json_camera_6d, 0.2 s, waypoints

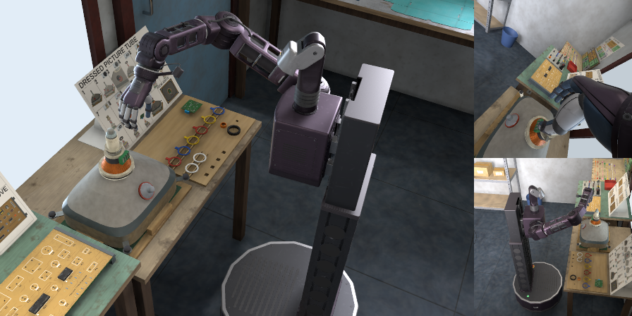R -259 -101 1486, -4 71 70, -51 59 -63, 47, tips 13 9 104, 18 69 105, 3 69 105, -10 69 102, -23 71 92. Base. Camera 2067, 3 -72 -70
{"arm": {"position": [-0.259, -0.101, 1.486], "rotation": [0.861, 0.382, -0.336, -0.507, 0.586, -0.632], "gripper": 0.047, "thumb": [0.013, 0.009, 0.104], "index": [0.018, 0.069, 0.105], "middle": [0.003, 0.069, 0.105], "ring": [-0.010, 0.069, 0.102], "little": [-0.023, 0.071, 0.092]}, "base": [0.000, 0.000, 0.000]}

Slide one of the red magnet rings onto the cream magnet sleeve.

{"arm": {"position": [-0.259, -0.101, 1.487], "rotation": [0.861, 0.382, -0.337, -0.507, 0.585, -0.633], "gripper": 0.047, "thumb": [0.013, 0.009, 0.104], "index": [0.018, 0.069, 0.105], "middle": [0.003, 0.069, 0.105], "ring": [-0.010, 0.068, 0.102], "little": [-0.023, 0.071, 0.092]}, "base": [0.000, -0.056, 0.108]}
